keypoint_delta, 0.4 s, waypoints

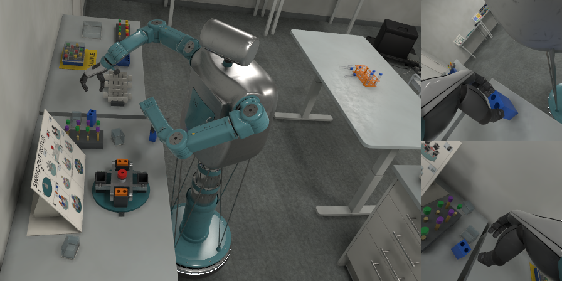R -354 1127 1585, 0 100 0, -99 0 -12, 50, tips 15 14 125, 21 79 126, 4 79 125. L -52 1251 1518, 0 100 1, -13 1 -99, 40, tips 15 -20 124, 21 -75 125, 5 -76 125. Base. Camera 1329, 12 64 76, 98 -18 0

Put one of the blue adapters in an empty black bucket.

R500500500495500500504500501t500500500i500500500m500500500 L498461470503500515497500485t503473492i500518496m500512497 B500500500
